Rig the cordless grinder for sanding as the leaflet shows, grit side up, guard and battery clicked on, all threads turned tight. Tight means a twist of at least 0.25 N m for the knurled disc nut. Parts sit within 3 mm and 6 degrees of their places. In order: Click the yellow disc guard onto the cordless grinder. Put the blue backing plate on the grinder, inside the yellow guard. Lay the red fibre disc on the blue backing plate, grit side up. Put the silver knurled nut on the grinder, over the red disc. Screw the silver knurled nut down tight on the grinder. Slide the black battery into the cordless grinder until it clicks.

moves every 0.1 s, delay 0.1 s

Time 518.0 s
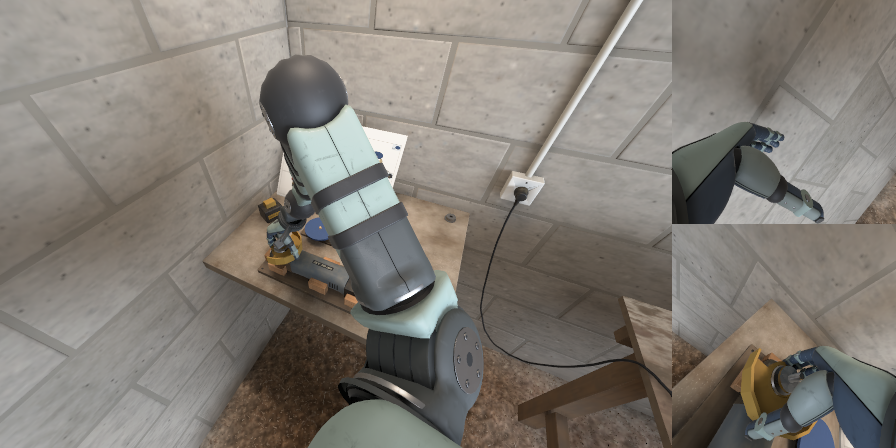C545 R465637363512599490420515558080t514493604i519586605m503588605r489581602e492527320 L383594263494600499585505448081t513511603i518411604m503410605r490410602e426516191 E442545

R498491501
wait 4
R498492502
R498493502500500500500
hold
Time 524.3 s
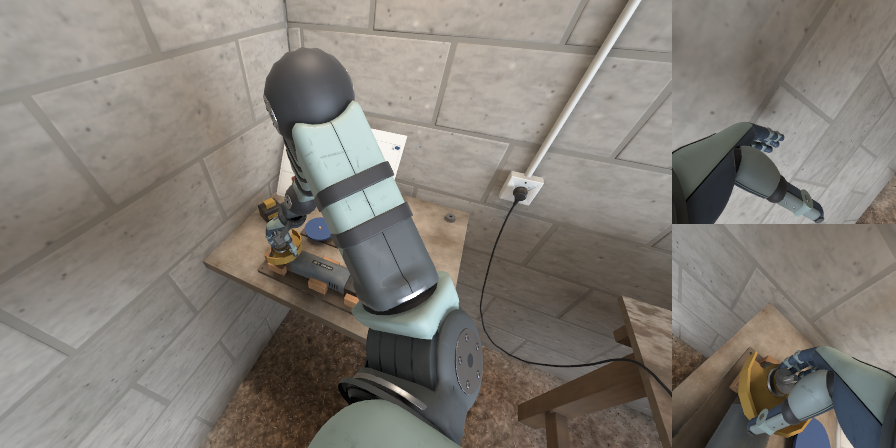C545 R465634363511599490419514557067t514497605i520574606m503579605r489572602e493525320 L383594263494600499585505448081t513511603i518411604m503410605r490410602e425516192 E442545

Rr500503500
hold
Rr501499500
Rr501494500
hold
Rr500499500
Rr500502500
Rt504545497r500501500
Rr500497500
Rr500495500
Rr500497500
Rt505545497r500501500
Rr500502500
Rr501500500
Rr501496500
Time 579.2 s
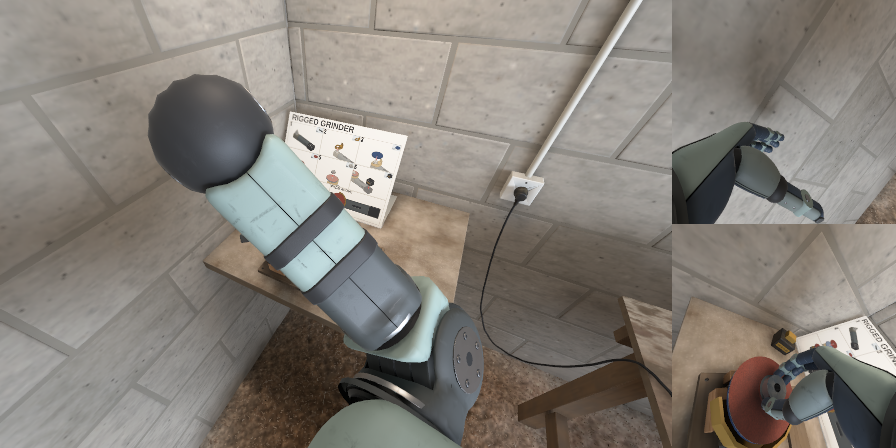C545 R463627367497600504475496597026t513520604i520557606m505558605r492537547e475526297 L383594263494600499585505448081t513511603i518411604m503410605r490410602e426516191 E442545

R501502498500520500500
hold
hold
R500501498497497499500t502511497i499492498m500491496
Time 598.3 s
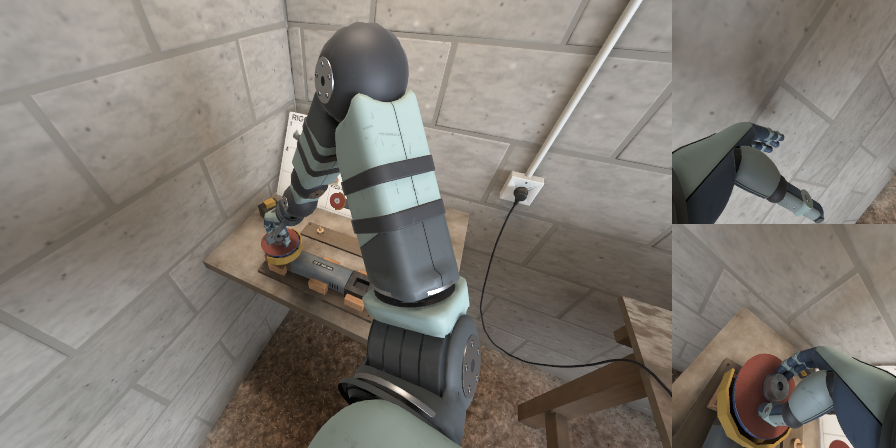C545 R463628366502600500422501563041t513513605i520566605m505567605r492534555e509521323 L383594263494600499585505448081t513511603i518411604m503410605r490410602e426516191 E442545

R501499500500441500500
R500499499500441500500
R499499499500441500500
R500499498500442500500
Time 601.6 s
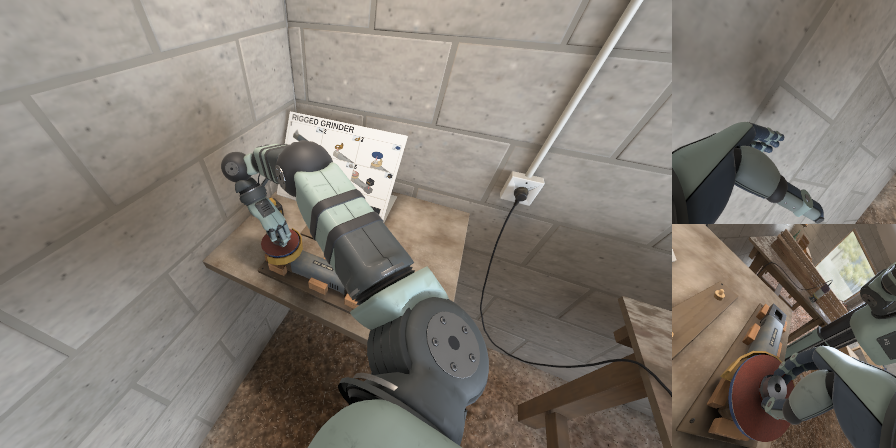C545 R463628366502600501567500426026t513520604i520558605m505559605r492534553e488558338 L383594263494600499585505448081t513511603i518411604m503410605r490410602e426516191 E442545

R501499498501552501500r500500498
R501499498501559501500
R501499498500561501500r500500498
R501499498500560500500
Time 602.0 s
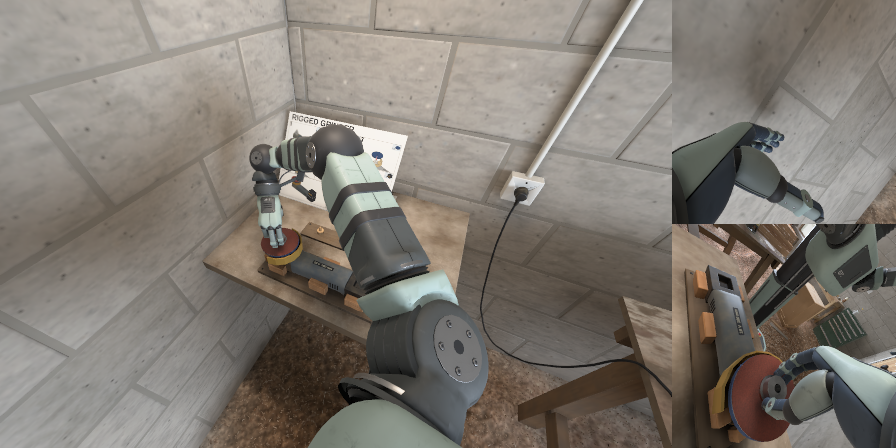C545 R462628366501600501499501400026t512520604i520557605m505559605r492534550e500554342 L383594262494600499585505448081t513511603i518411604m503410605r490410602e426516191 E442545

R500499497500560500500
R500499497500560500500r500501498
R501499498501561501500e533468487
R501499498501561500500t504516496i499495499
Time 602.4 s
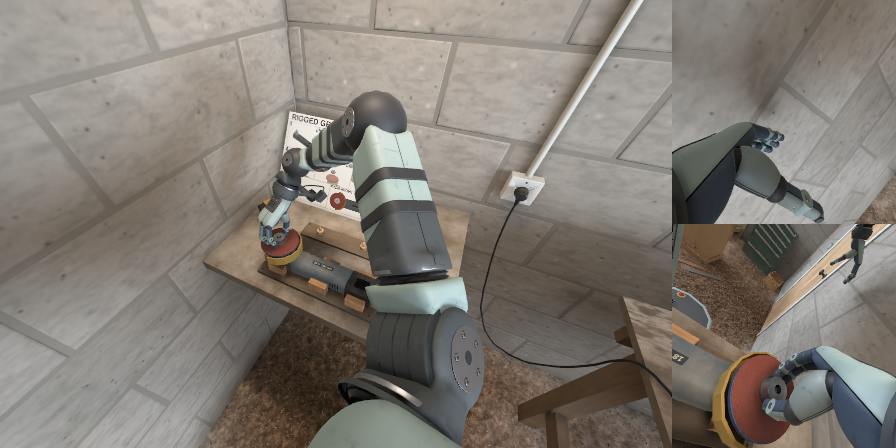C545 R462628366501600500422501437026t511519604i520556605m505559605r492535548e514541340 L383594262494600499585505448081t513511603i518411604m503410605r490410602e426516190 E442545

R501499497500560500500
R501499497500560500500t505516496m500491497r500501499
R501499497500560500500
R501499497500558499500
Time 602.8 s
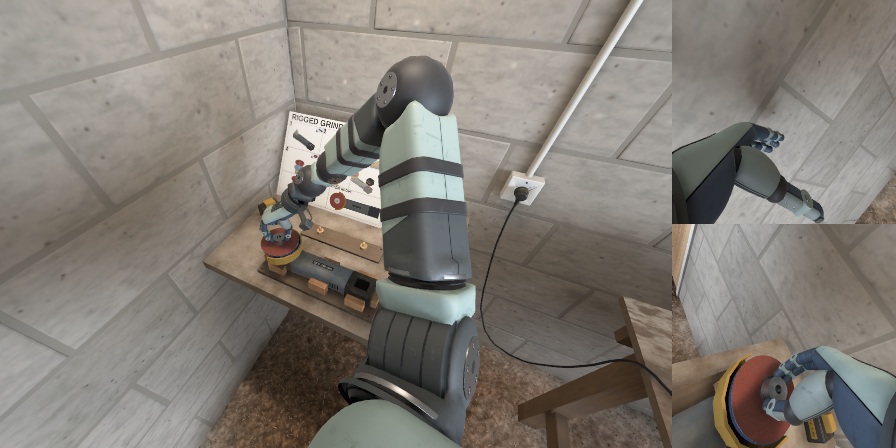C545 R462628366500600500402500519026t511520604i520557605m505560606r492536547e524530333 L383594262494600499585505448081t513511603i518411604m503410605r490410602e425516190 E442545

R501500496500555499500e470483482
R500500496500553499500t505514497i499492498m500489496
R500500496500551500500
R500500496500551500500
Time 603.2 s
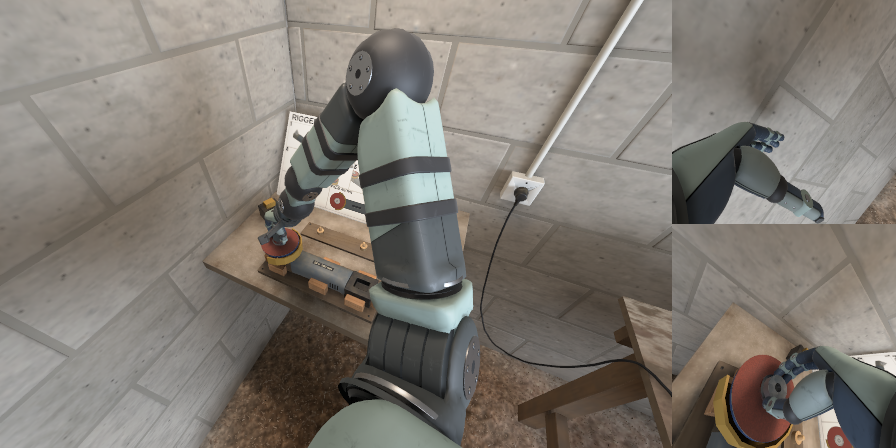C545 R463628366500600500445500583026t513521604i520558605m505560606r492536547e514522325 L383594262494600499585505448081t513511603i518411604m503410605r490410602e426516191 E442545

R499500496500553499500
R499500497500557499500
R499500497500559500500
R499500497500561500500
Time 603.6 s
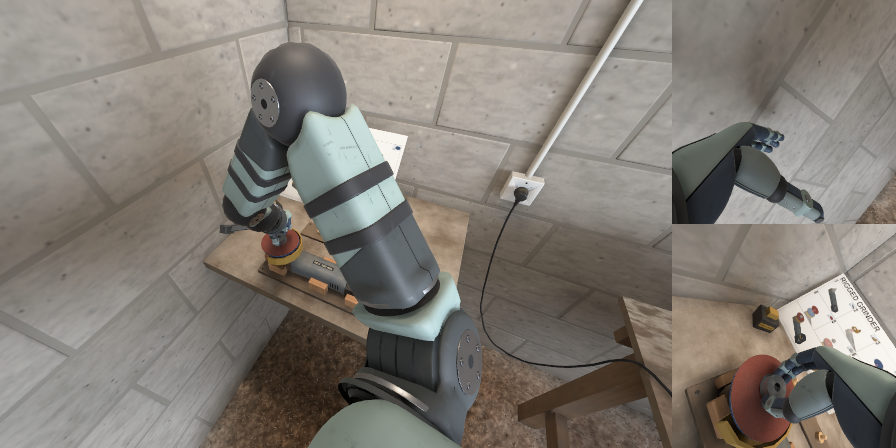C545 R463628366500600501519499598026t514521605i521559605m506560606r492536547e492523315 L383594263494600499585505448081t513511603i518411604m503410605r490410602e426516191 E442545

R499500498499561500500
R499499498500561500500
R499499498500561501500t500514496
R500499499500561501500
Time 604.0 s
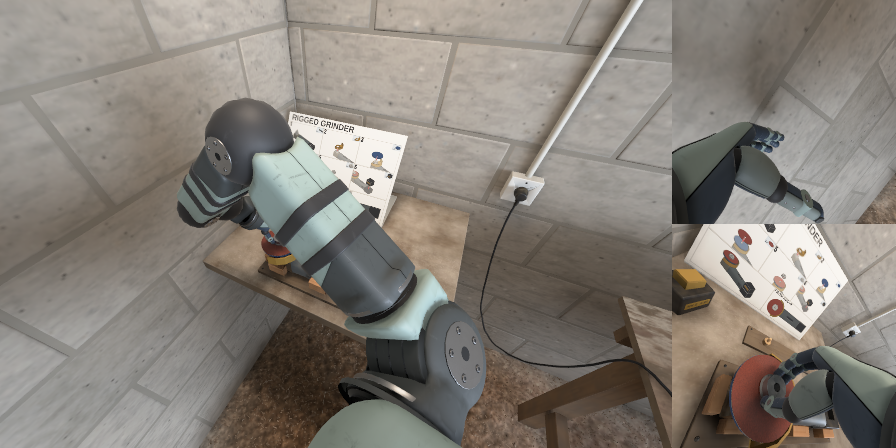C545 R463628366501600501588498547026t515520605i521558605m506559606r492536547e478535315 L383594263494600499585505448081t513511603i518411604m503410605r490410602e426516191 E442545

R500500499500561501500
R499500498500558501500e479551505
R499499498500547501500
R500499498500534500500
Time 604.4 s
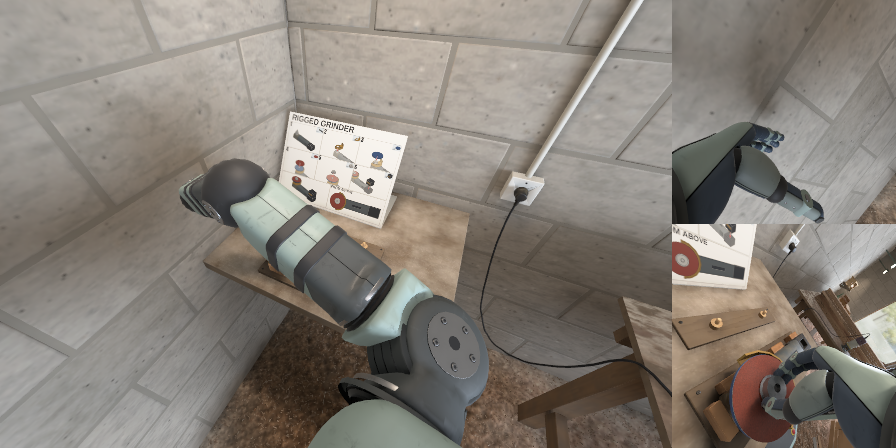C545 R462628366500600501594500465026t513520604i520558605m506560606r492536547e468555318 L383594263494600499585505448081t513511603i518411604m503410605r490410602e426516191 E442545

R500499498500519500500
Rt502513497i499493499m499490497
Rt503514496
hold
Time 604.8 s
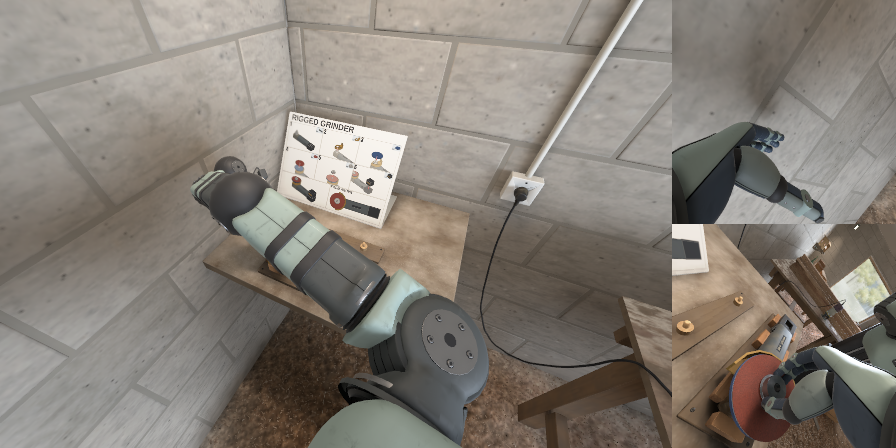C545 R462628366501600501582500443026t514520604i521558606m505559606r492536547e468561320 L383594262494600499585505448081t513511603i518411604m503410605r490410602e426516191 E442545

Rt501511498i499494499m500492498
R500500499500497501500t499504499i500498499m500498499
R500500499500491501500t499500500i500500499m500501500
R501500499500472501500t499499500i500501500
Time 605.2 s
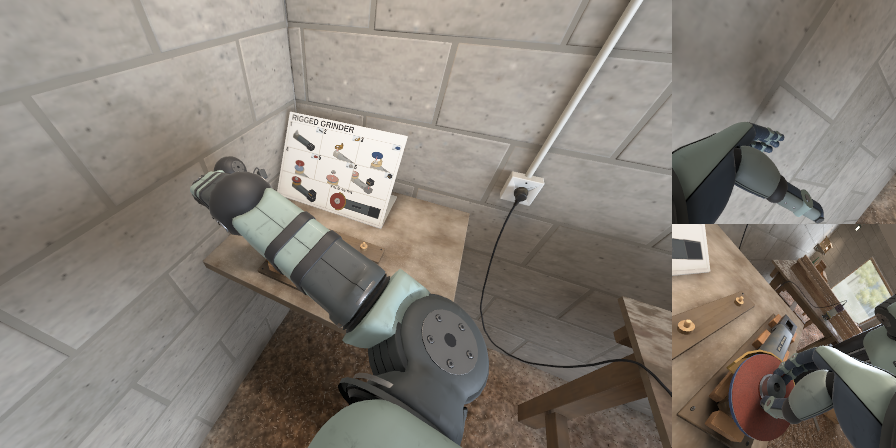C545 R462628366501600501584500445027t515520604i521559606m505560606r492536547e468561320 L383594263494600499585505448081t513511603i518411604m503410605r490410602e426516191 E442545

R502500499500453500500t499499500m500501500
R502500498500443499500t499498500i500501500m500502500e512457491
R501500499500441499500t499496500i500502500m501504500
R500500499500441500500t499493500i499507500m500507500r500499502
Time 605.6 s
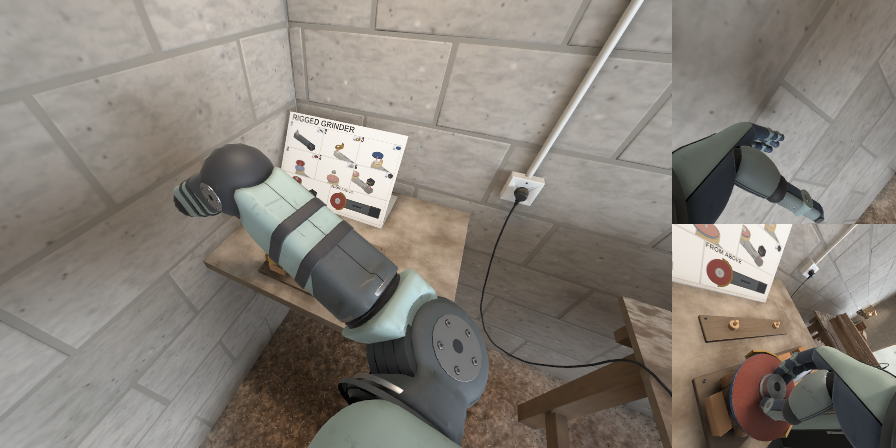C545 R463628366501600501600499508031t514518605i521561606m505561606r492536547e470549318 L383594263494600499585505448081t513511603i518411604m503410605r490410602e426516191 E442545

R500499499500442500500t499495500i499507499m500505500r500499504
R501499499500442500500r500499504
R501499499500442500500i500501500r500499505
R502500499500442500500r500499505
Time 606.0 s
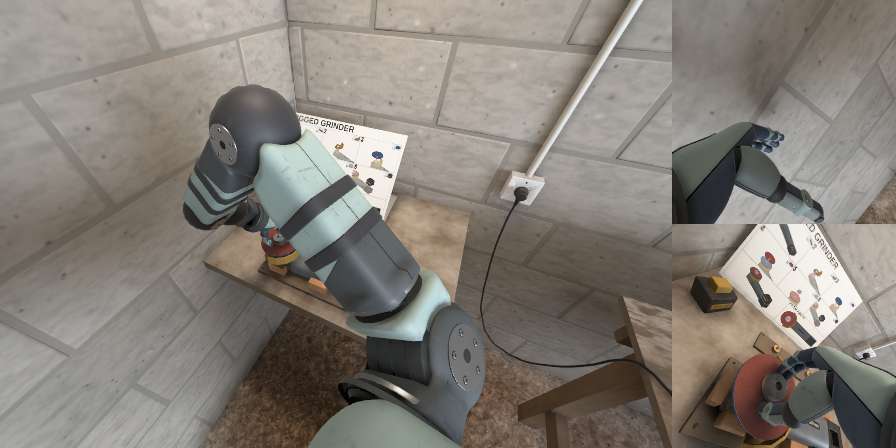C545 R462628366501600500560499580042t513513605i520568605m505567606r492535550e480532314 L383594263494600499585505448081t513511603i518411604m503410605r490410602e426516191 E442545

R502500499500443500500i500498500m500499500
R502499499500444501500
R501499500500444501500r500500501e545489518
R501500500500445500500e534493513
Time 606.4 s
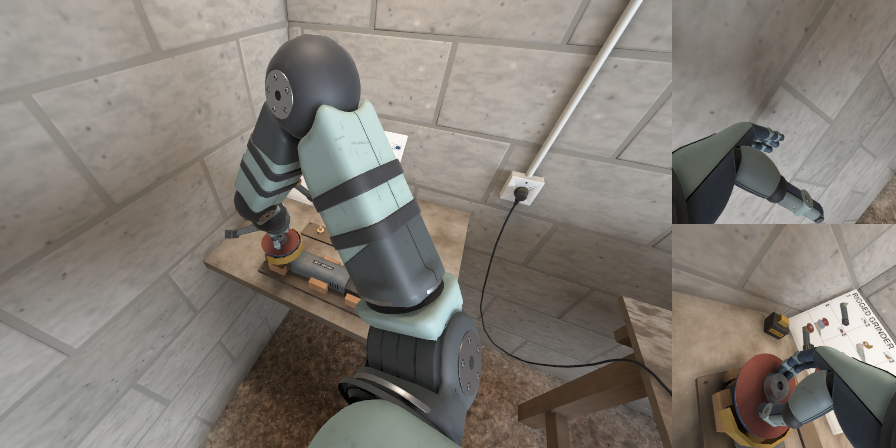C545 R463628366500600500482500598041t513512605i520566605m505566606r492534555e495522317 L383594263494600499585505448081t513511603i518411604m503410605r490410602e426516191 E442545

R501499500500445500500e523499511
R500498499500443500500
R499498499500442501500
R500499500501441501500
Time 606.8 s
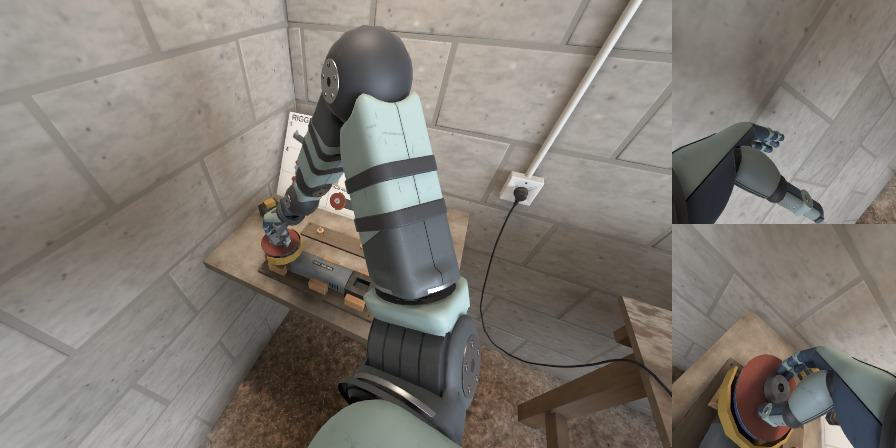C545 R463629366501600500417501556041t513512605i520566605m505566606r492534555e508521323 L383594263494600499585505448081t513511603i518411604m503410605r490410602e426516191 E442545

R501499500501441500500
R501499500500441500500
R500499499500441500500
R500499498500441500500
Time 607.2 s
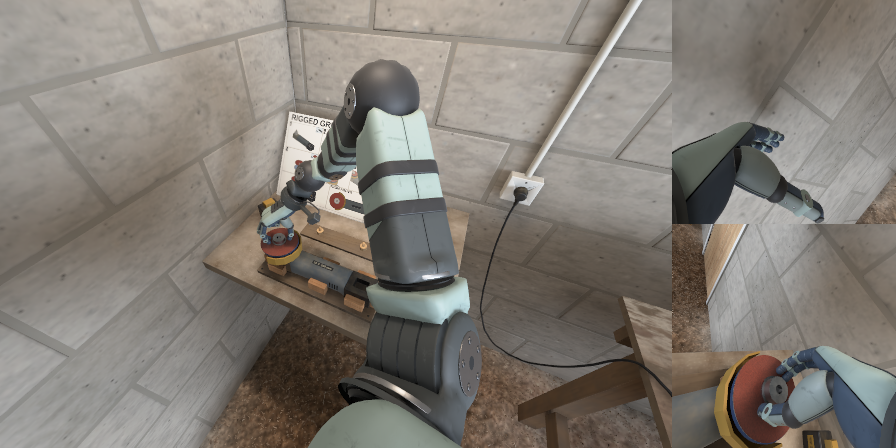C545 R463629366501600500403501475041t513512605i520566605m505566606r492534555e514531333 L383594263494600499585505448081t513511603i518411604m503410605r490410602e425516191 E442545

R500499498500442500500
R501499498500442499500
R501500499500442499500
R501500499500443499500e479540509
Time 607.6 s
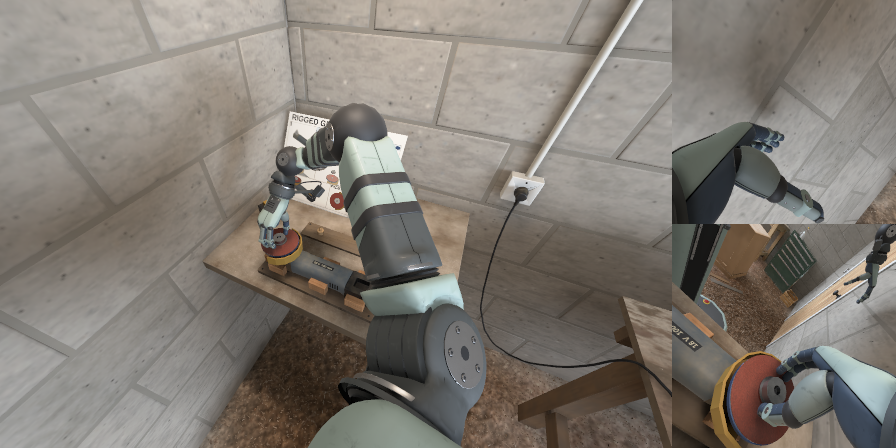C545 R462629366501600500455501411041t513512605i520566605m505566606r492534555e508546341 L383594262494600499585505448081t513511603i518411604m503410605r490410602e426516191 E442545

R501499499500443500500
R500497498500442500500
R501499498501443499500e466515490
R500499497501452499500e468503486
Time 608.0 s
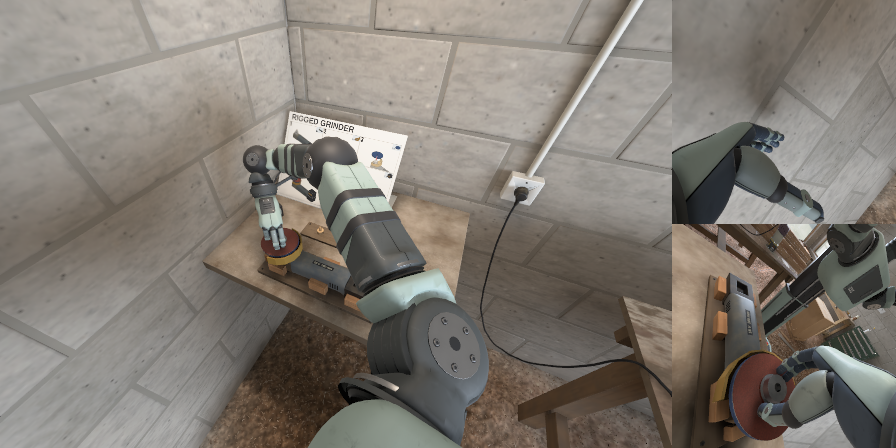C545 R462628366500600500535500407041t513512605i520566605m505566606r492534555e498559342 L383594262494600499585505448081t513511603i518411604m503410605r490410602e426516190 E442545

R501499497500463499500e474496485
R502498498500479500500
R501498498500492500500
R501499499
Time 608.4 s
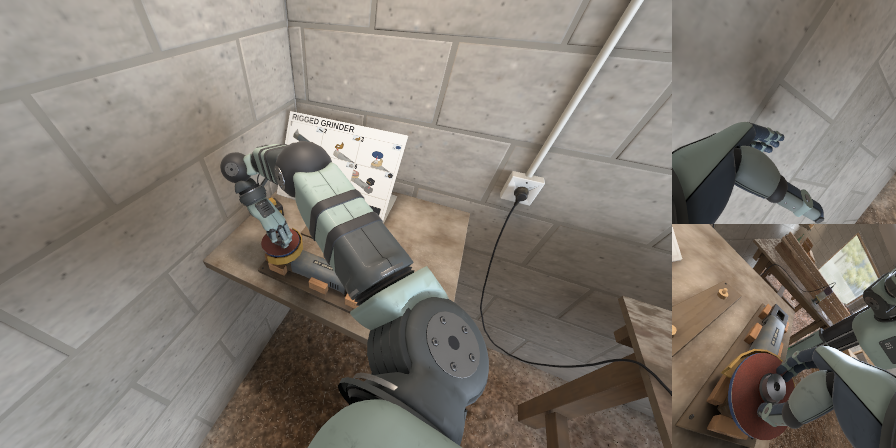C545 R463628366501600501573500432041t513512605i520566605m505566606r492534555e488558338 L383594263494600499585505448081t513511603i518411604m503410605r490410602e426516191 E442545

hold
hold
R501499498
hold
hold
